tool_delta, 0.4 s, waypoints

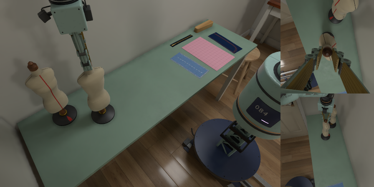R -209 468 511, 0 100 0, -27 0 96, 32. Camera 858, 0 80 61, 100 0 0

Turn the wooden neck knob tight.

R500500501500500500532
